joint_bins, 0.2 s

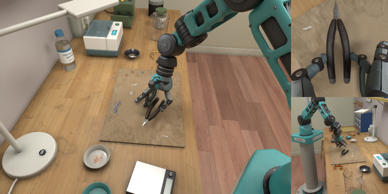R joints 19 49 99 -28 41 -13, 491 -40 64, -8 40 -91, 98 19 -1, 36, tips 0 -28 121, 19 71 120, 0 23 122, -19 71 120. Camera 211 372 612, 44 -55 -71, -77 -64 2

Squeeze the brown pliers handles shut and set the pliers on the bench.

123 136 106 120 127 169 51 128 128 128 128 128 128 128 128 128 128 128 128
